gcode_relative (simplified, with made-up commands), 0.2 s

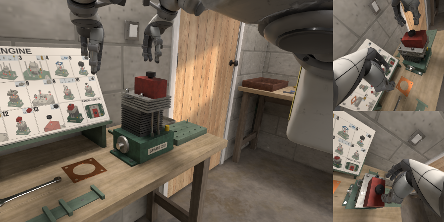R 613 -29 373, 0 0 -100, 94 -35 0, 55, tips 13 16 134, 26 87 136, 6 88 135, -11 44 71. L 594 199 350, 0 0 -100, -81 58 0, 28, tips 14 -21 134, 16 -82 135, 6 -47 80, -11 -44 71. Base. Camera 42 512 422, 64 -71 -29, -73 -68 6

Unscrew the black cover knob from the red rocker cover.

T1 G91 G1 X1.6 Y2.3 Z-8.3 A0.0 B0.0 C0.0 S49.1
T1 M100 (thumb) 0.5 -2.4 0.5
T1 M100 (index) 0.0 -3.1 0.0
T1 M100 (middle) 0.0 -4.0 -0.5
T1 M100 (ring) 0.0 -0.5 1.3
T2 G91 G1 X0.0 Y0.0 Z0.0 A0.0 B0.0 C0.0 S17.0
T2 M100 (thumb) 0.1 -3.5 0.0
T2 M100 (index) 0.1 7.5 0.0
